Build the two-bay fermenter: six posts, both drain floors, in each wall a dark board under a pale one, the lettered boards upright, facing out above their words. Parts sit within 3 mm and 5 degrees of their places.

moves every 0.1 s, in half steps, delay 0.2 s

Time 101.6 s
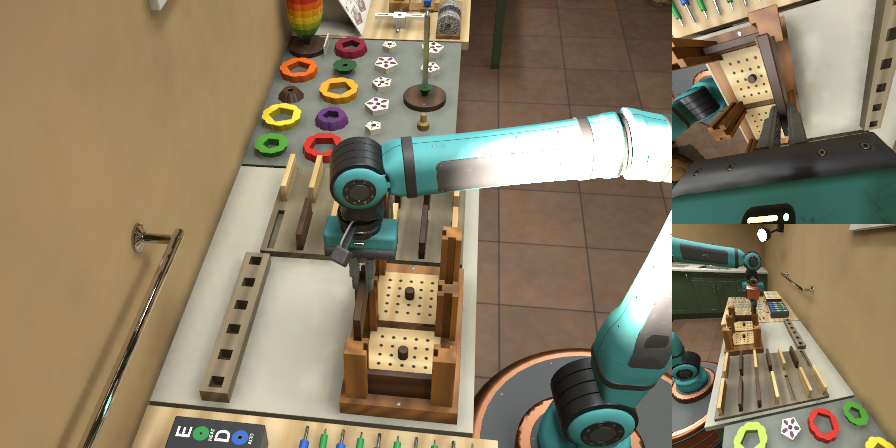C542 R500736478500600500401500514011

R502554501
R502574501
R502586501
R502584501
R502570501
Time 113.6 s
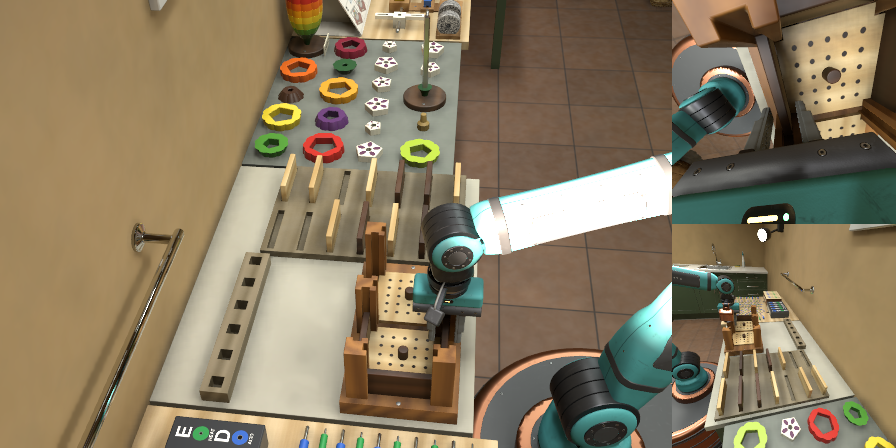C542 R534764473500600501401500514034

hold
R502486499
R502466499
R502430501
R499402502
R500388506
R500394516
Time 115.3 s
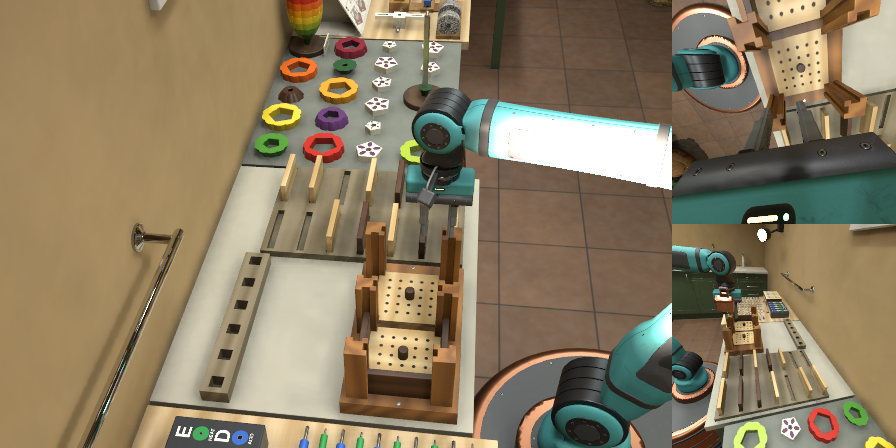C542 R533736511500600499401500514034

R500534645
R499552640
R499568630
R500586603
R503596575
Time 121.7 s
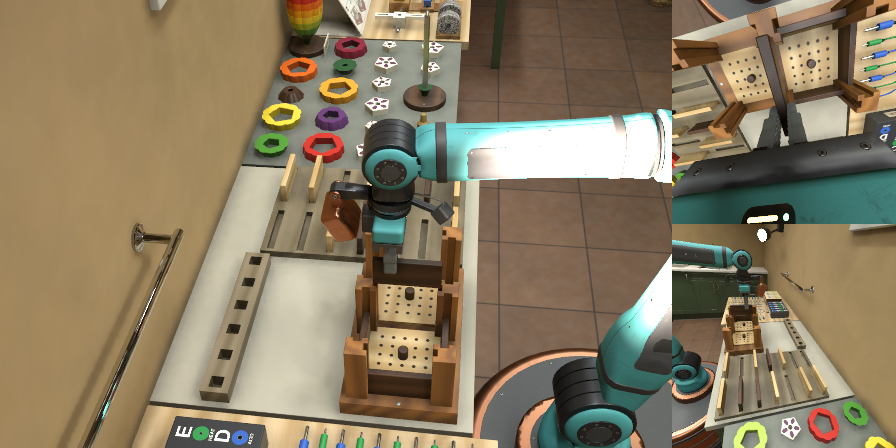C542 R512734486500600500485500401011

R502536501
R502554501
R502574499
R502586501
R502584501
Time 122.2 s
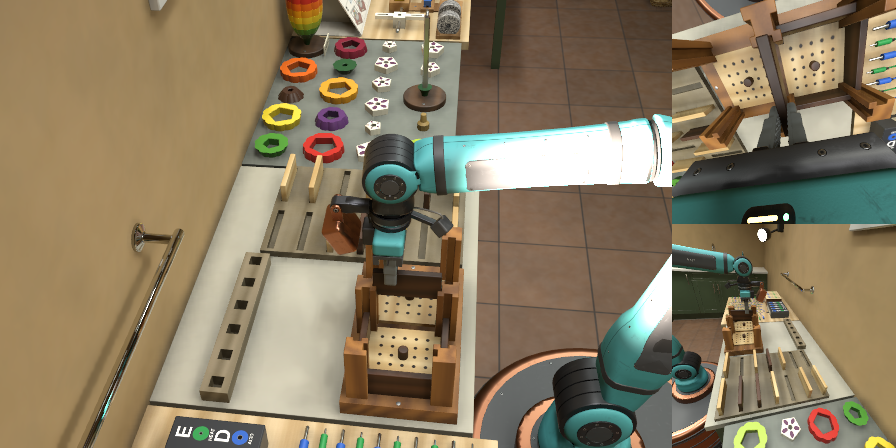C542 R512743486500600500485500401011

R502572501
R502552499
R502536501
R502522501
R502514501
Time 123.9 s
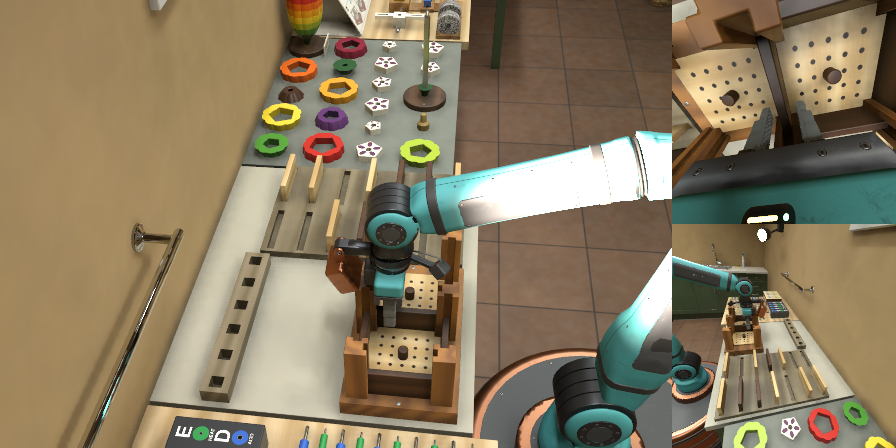C542 R512764487499600500486500401034

hold
R504484501
R503460503501502498500
R507420512500506500500
R512388524500514500500
R520380551500532500500
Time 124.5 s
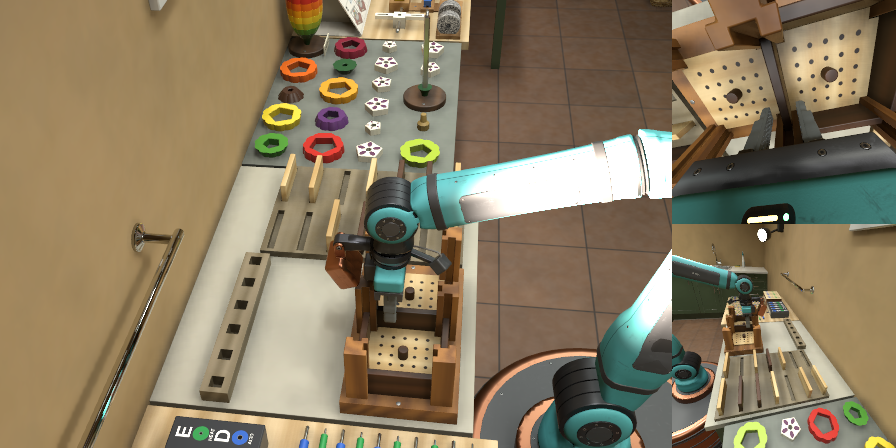C542 R512760487500600500485500401034

R525392577500550500500
R527426602500564500500
R528458617501572498500
R519486627501574498500
R509500633501576498500
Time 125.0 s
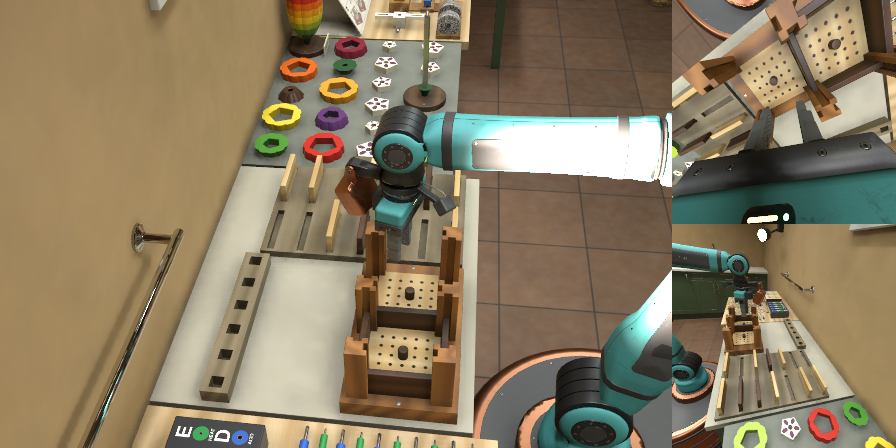C542 R517737503499600500452499412034

R494508633502576499500
R484514632502576499500
R471524627502574499500
R462532622502574501500
R451546615502574501500
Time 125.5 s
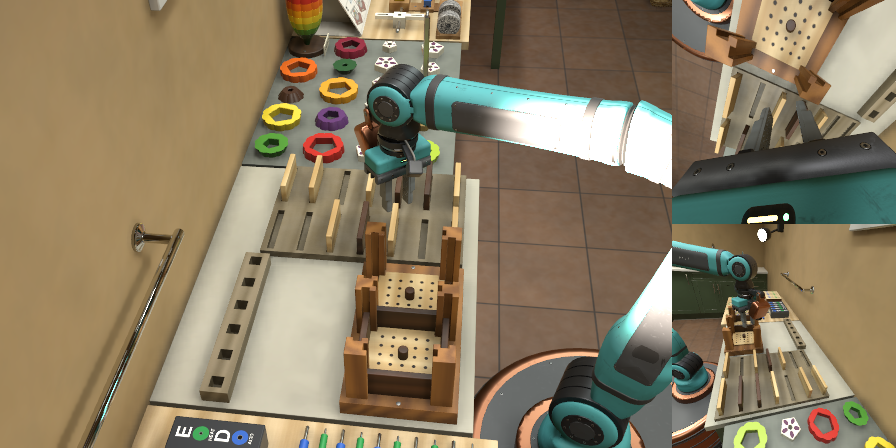C542 R516737533500600499410499457034

R448562606502570501500
R448586588502554499500
R456600567502538499500
R473588540502520501500
R489564518
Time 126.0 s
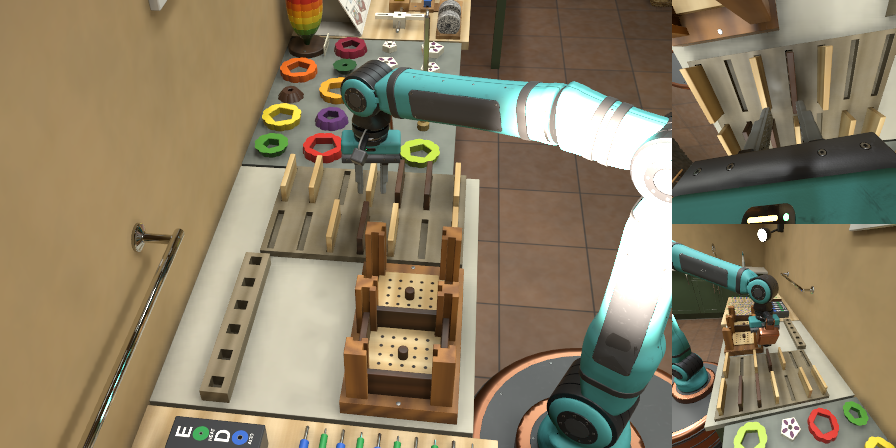C542 R505752558500600500400500508034

R499532504
R500512500500500500500
hold
hold
hold
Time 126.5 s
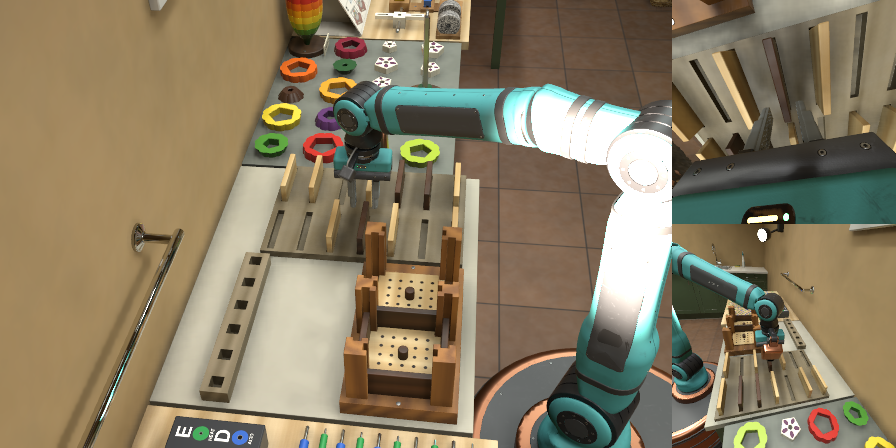C542 R502763562500600500401500514034

R502506499
R502516499
R502530499
R502538501
R502532501
R502520499
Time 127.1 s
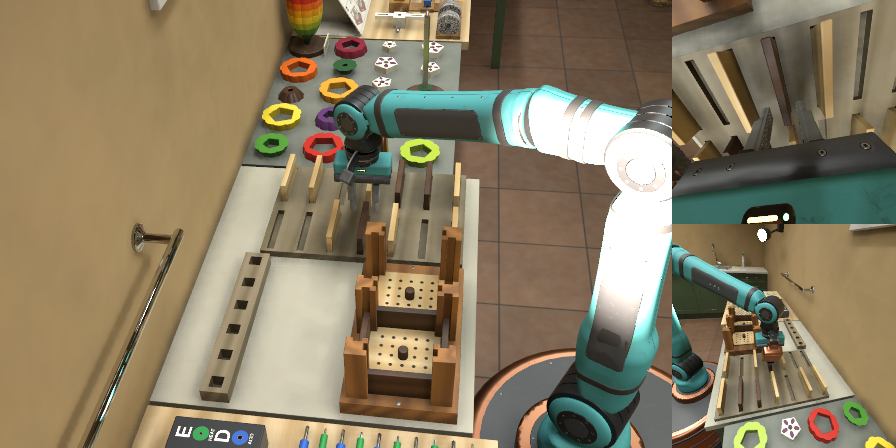C542 R502766562500600500401500514034

hold
R502500499
hold
R502498499500500500466
hold
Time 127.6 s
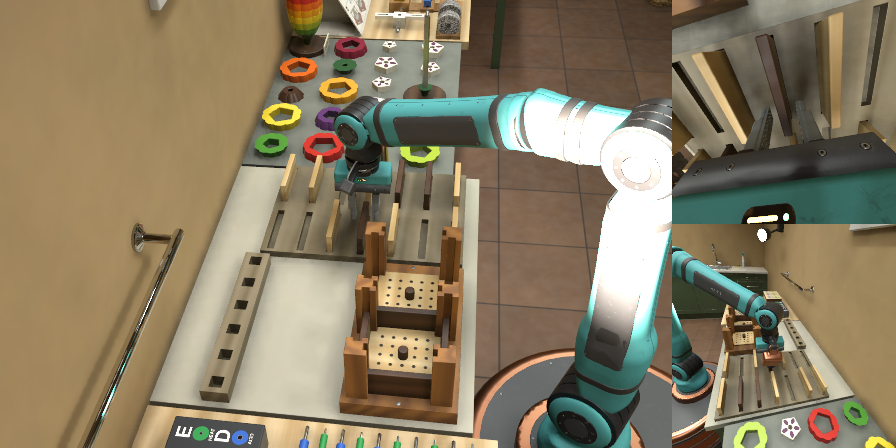C542 R502771562500600500401500514034

hold
hold
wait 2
R502482499
R502462499
R501426498
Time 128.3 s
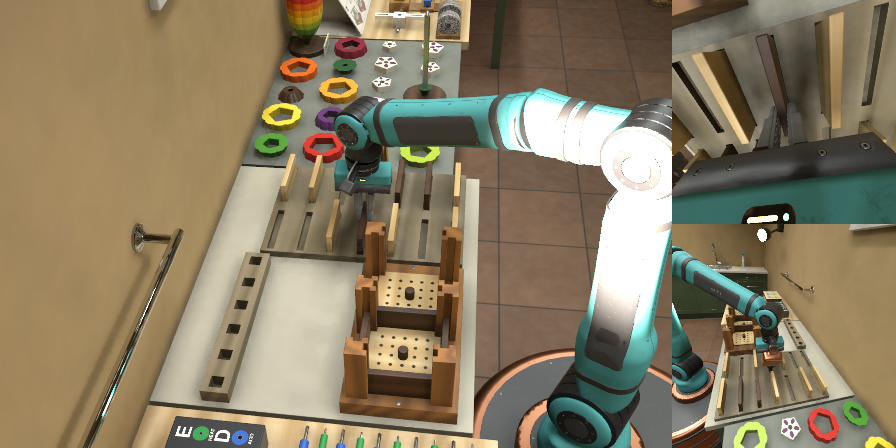C542 R502771562500600500401500514011

R502396494
R504370486
R504362478
R504368462
R504386443
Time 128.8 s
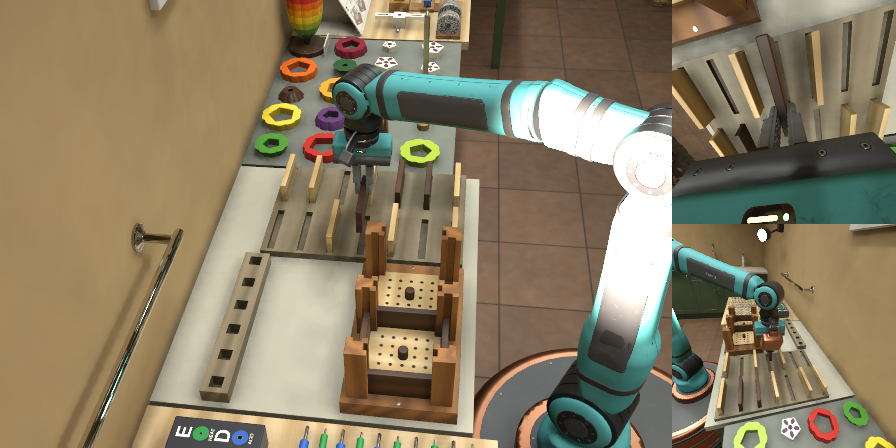C542 R502750560500600500401500514011

R507424417500500500500
R509462395
R510488373
R512498360
R513502363
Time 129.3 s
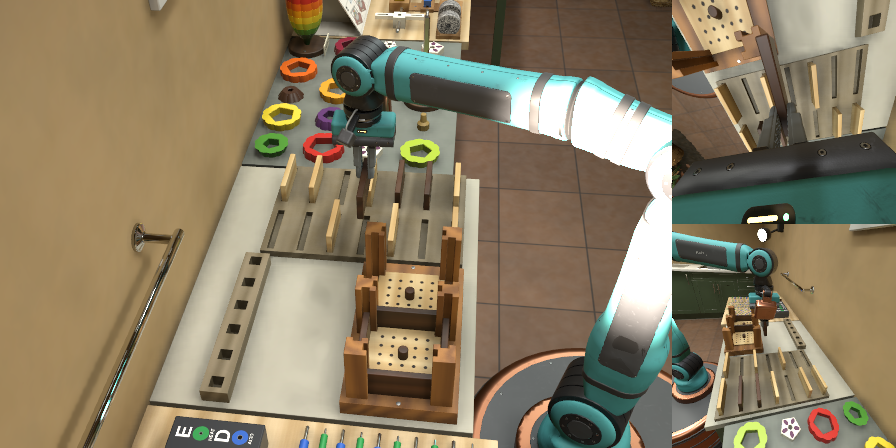C542 R503731542500600501401500514011

R512504375
R510506407
R505506439
R504508470
R501508488
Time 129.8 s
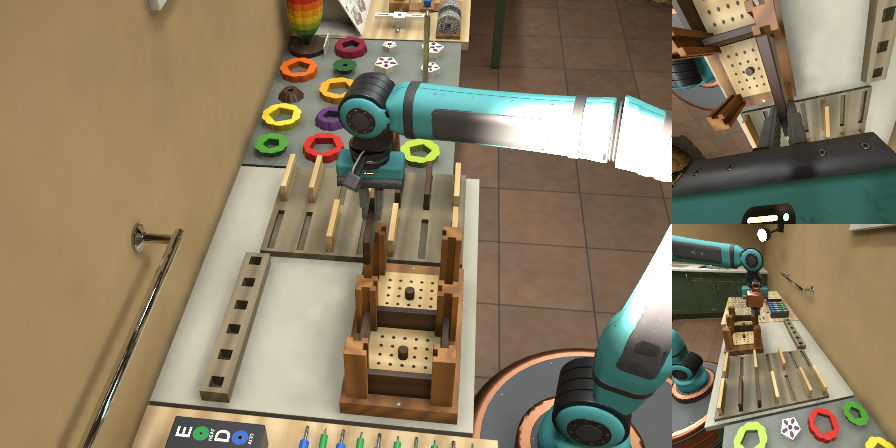C542 R505732515500600501401500514011

hold
hold
hold
R502504501
R502508501
R502514499
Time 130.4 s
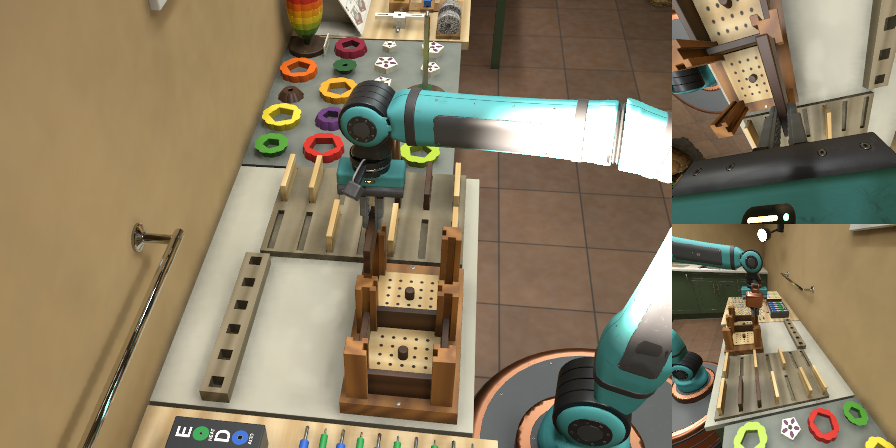C542 R505733512500600500401500514011

R502516499
R502518499
R502520501
R502536501
R502554501
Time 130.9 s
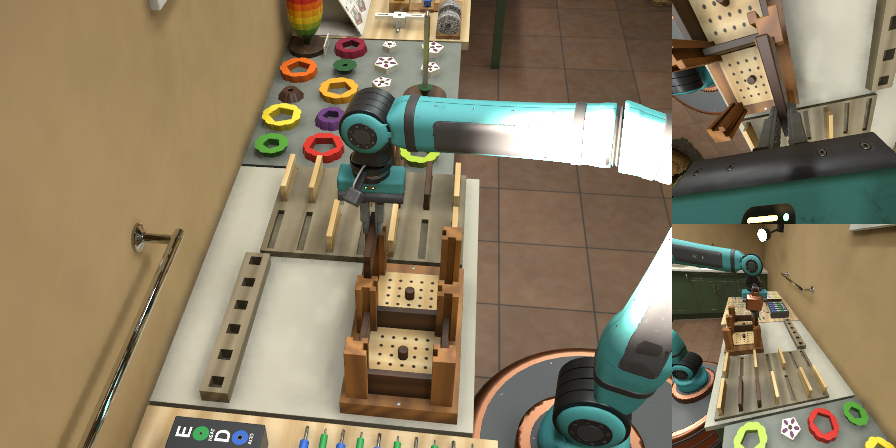C542 R505737512500600500401500514011

R502576501
R502586501
R502584499
R502570499
R502552499
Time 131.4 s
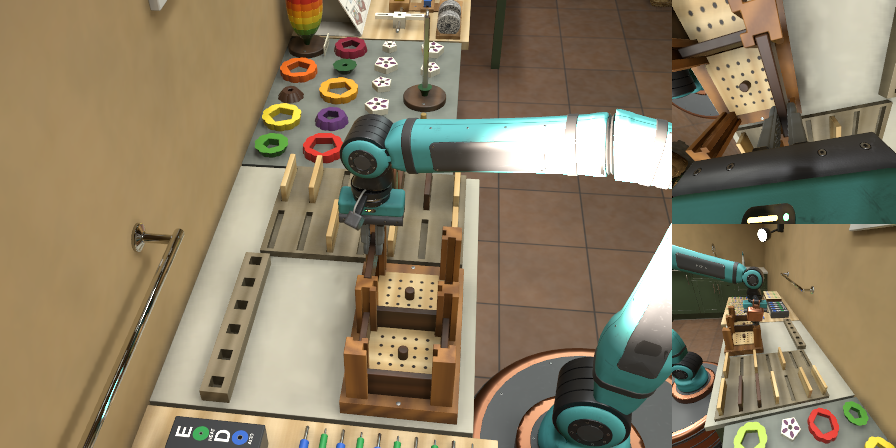C542 R505751512500600500401500514011

R502536501
R502522501
R502514501
R502506499
hold
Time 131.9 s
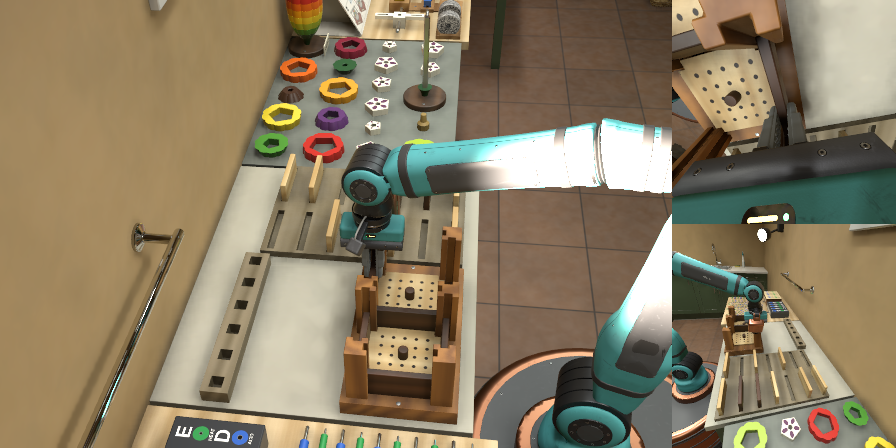C542 R505764512500600500401500514011

hold
R502504499496500501523
hold
hold
hold
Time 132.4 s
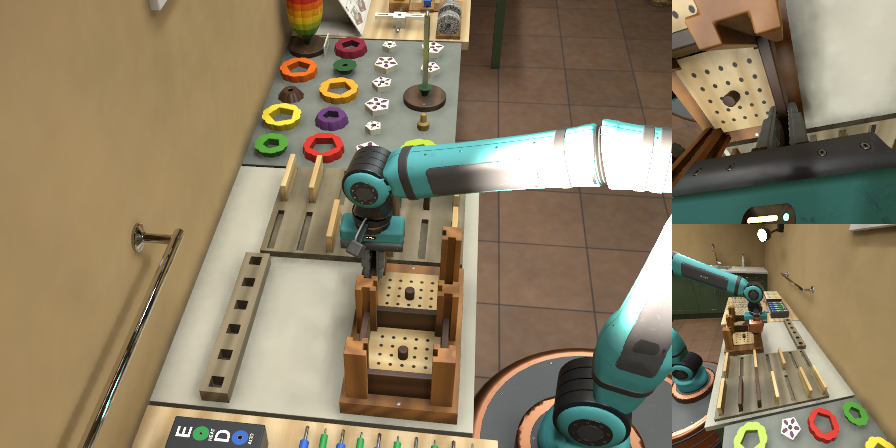C542 R505764512500600501401500514023

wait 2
R503488497
R503468497
R502430499
R502400501
R502386507
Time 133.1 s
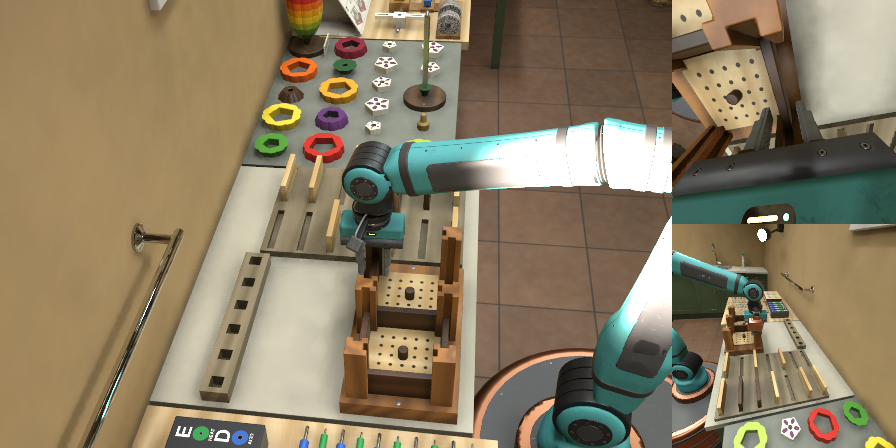C542 R505761512500600500401500514034

R504392517500500500500
R512418551
R519448586
R526474621
R530488638
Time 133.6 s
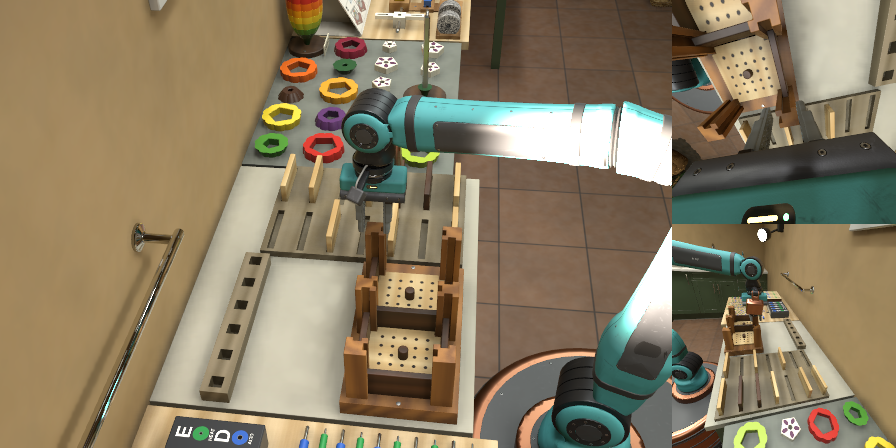C542 R506738518500600500401500514034

R533498645
R534502647
R534508647
R534514647
R533524645
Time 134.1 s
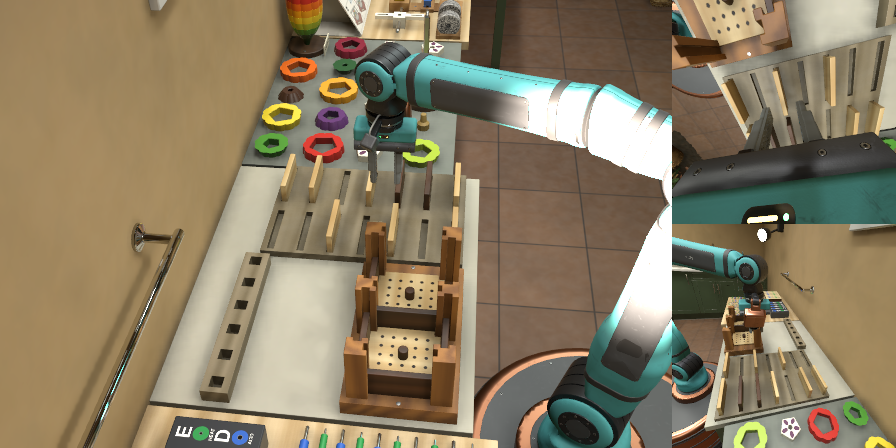C542 R513736551500600499401500514034

R531536642
R531552634
R530570623
R524586597
R517594570
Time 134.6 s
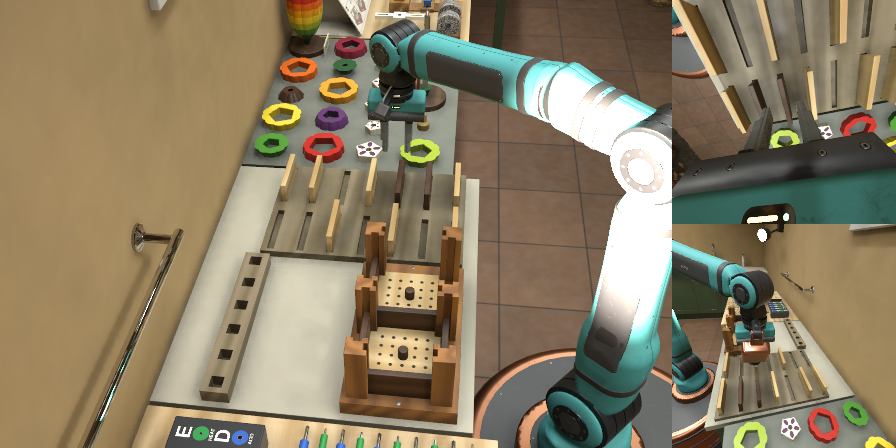C542 R520745584500600499401500514034

R511582538
R506558516
R503528503
R502508501
hold
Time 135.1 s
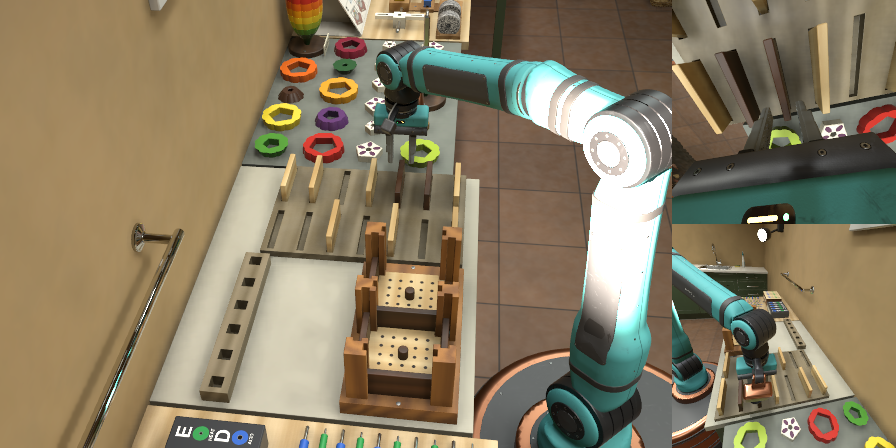C542 R523763596500600499401500514034

hold
R502506499
R502516499
R502532499
R502538499
R502532499
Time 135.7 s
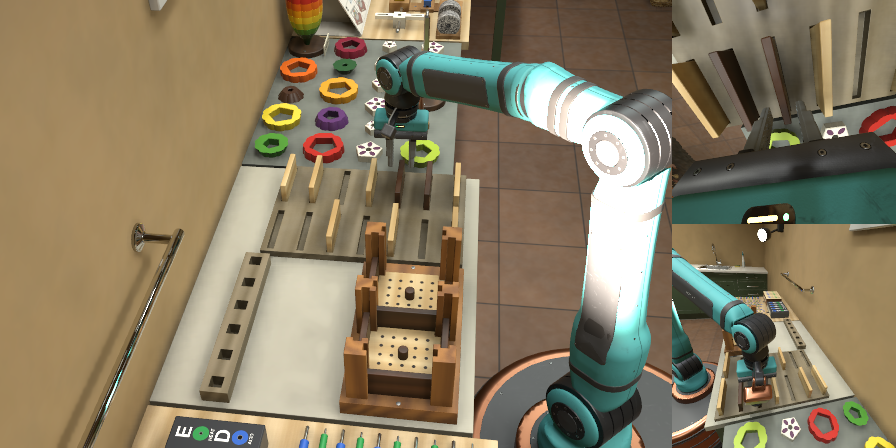C542 R523766597500600500401500514034

R502520499
hold
hold
hold
R502498501500500500466
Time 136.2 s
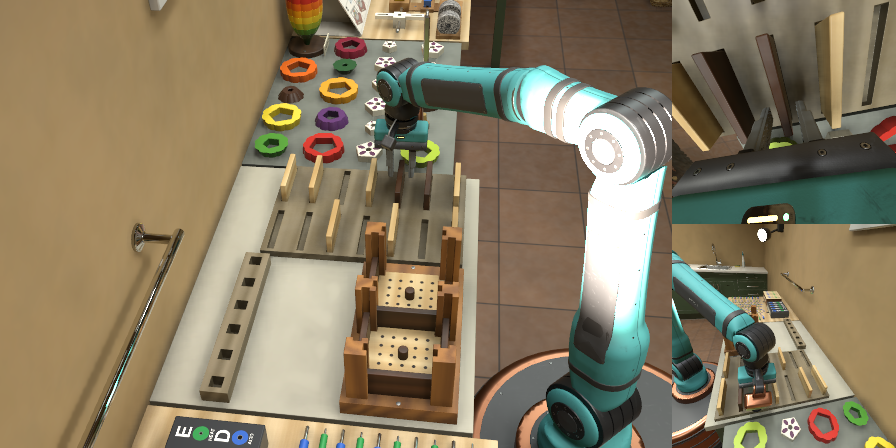C542 R523772597500600500401500514034

hold
hold
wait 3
R502482499
R503462497
R504428491
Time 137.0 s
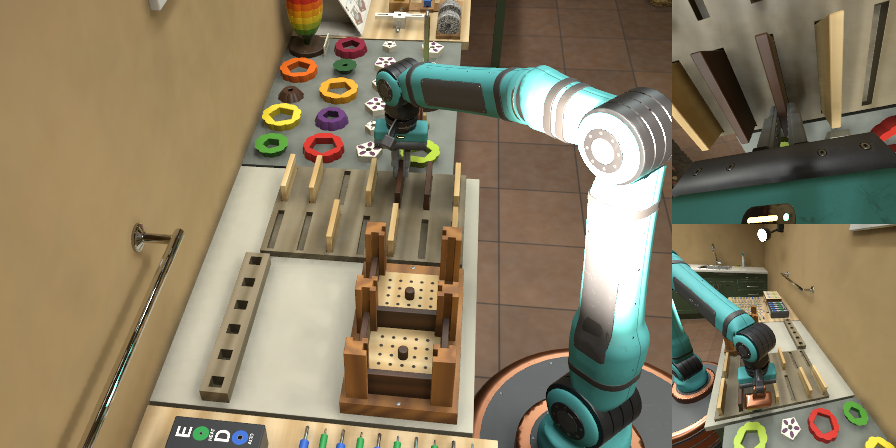C542 R523772597500600500401500514011

R505398481
R508376463
R513372441
R518386416
R521402394
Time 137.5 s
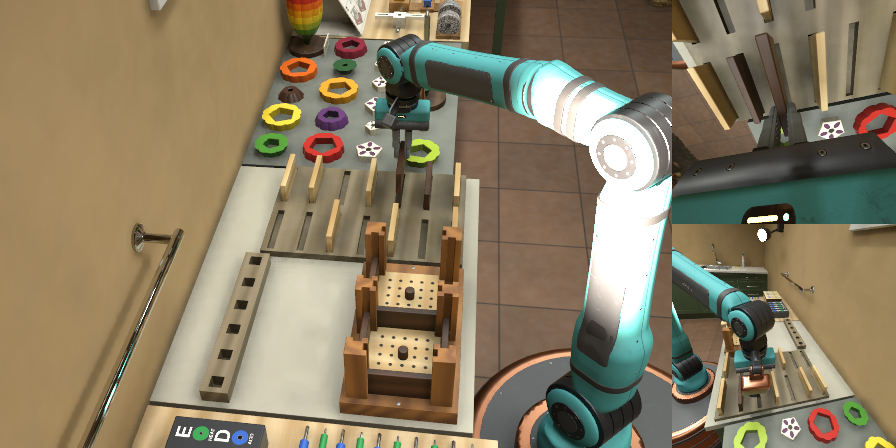C542 R523754593500600500401500514011

R526426377
R527446366
R529468359
R529482357
R530494355
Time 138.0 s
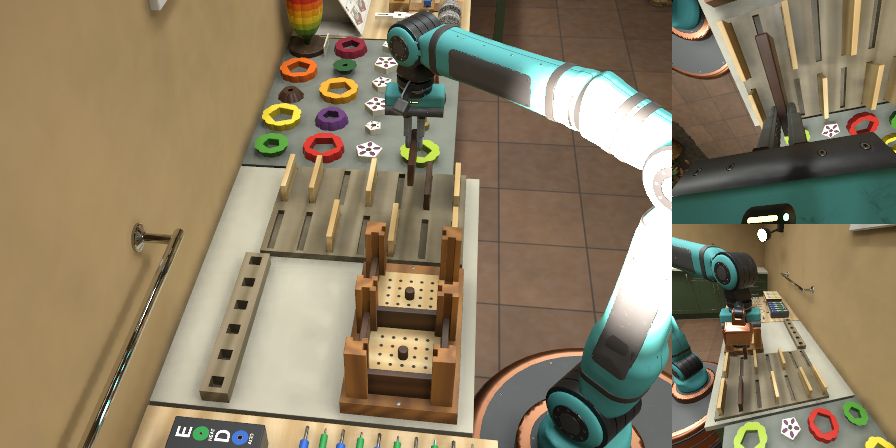C542 R528733568500600501401500514011

R530498353
R530500353
R531502355
R529504365
R525504380
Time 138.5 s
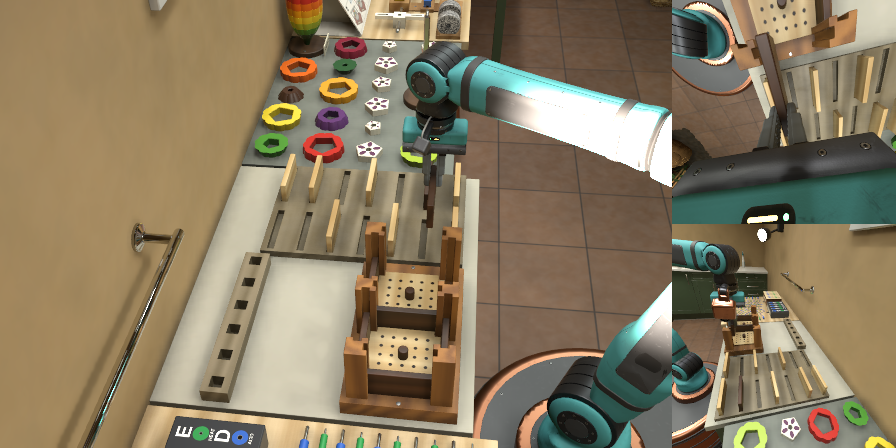C542 R535731534500600501401500514011

R517506409
R511508441
R506510470
R503508490
hold
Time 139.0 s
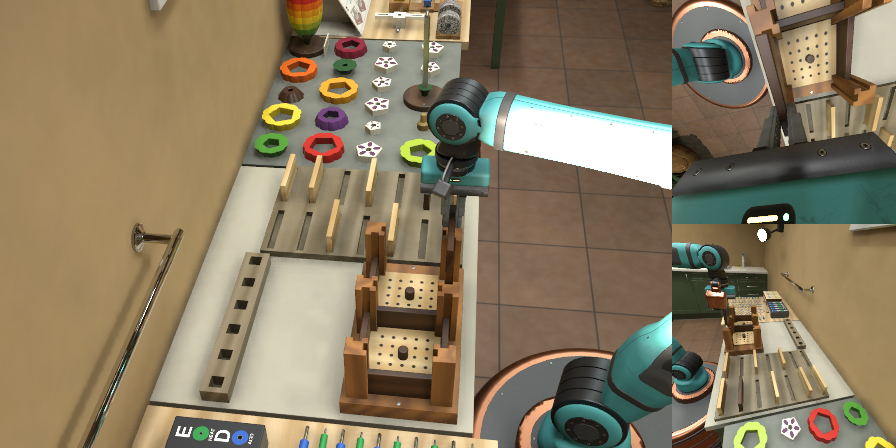C542 R540732509500600501401500514011

R499502502
hold
hold
hold
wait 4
R501504502
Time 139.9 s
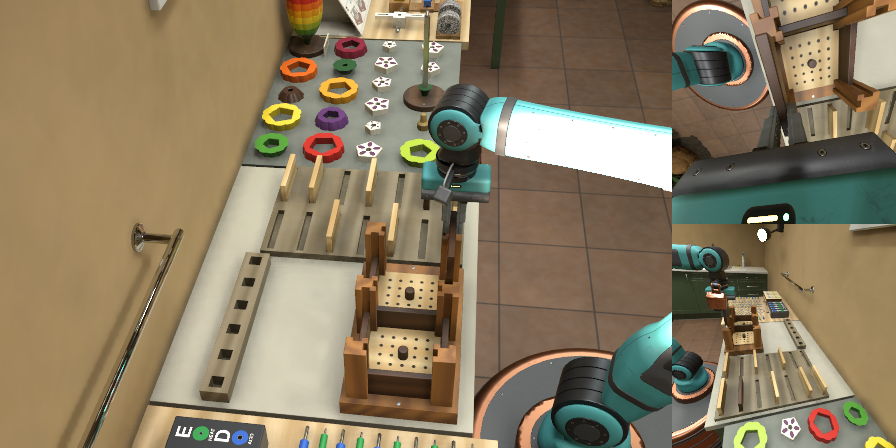C542 R540733507500600500401500514011

R501510502
R500514500
R500516500
R502518501
R502522501
R502536501
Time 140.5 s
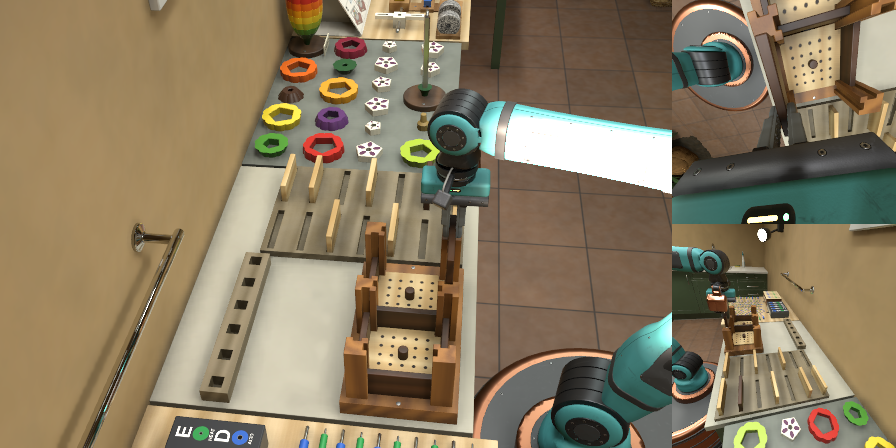C542 R540736507500600500401500514011

R500554500
R500574500
R502586501
R502584501
R502570501
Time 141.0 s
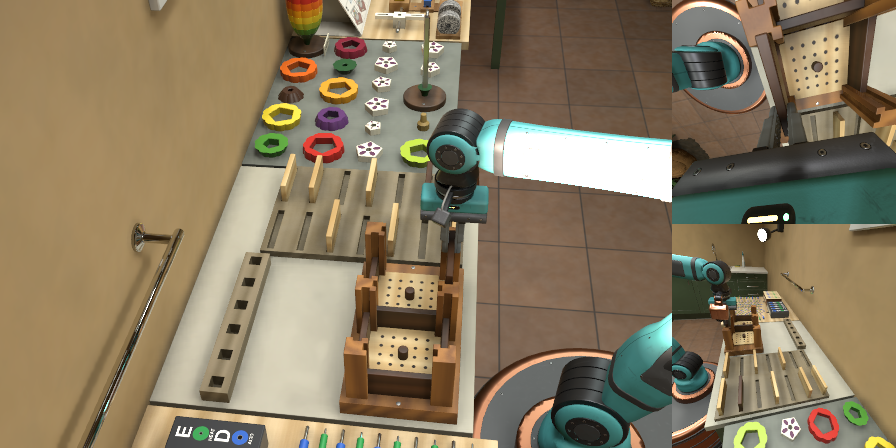C542 R540747507500600500401500514011

R501552502
R501536502
R502524501
R500514500
hold
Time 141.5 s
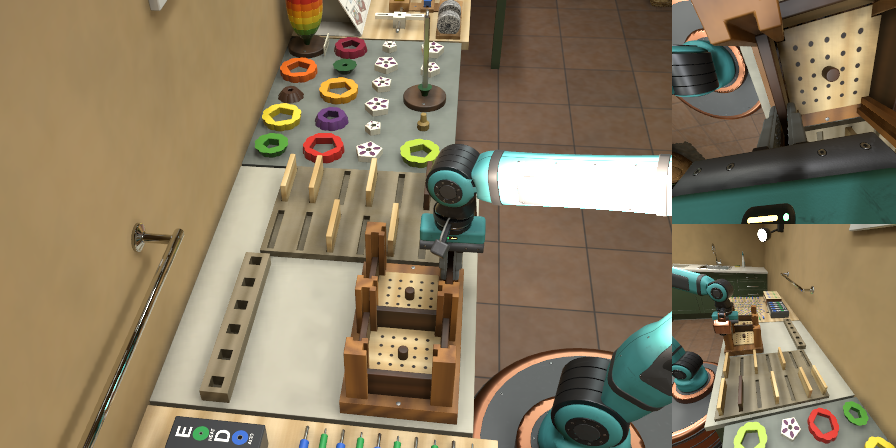C542 R540763508500600500401500514011

hold
R502504501498500499523
hold
hold
hold
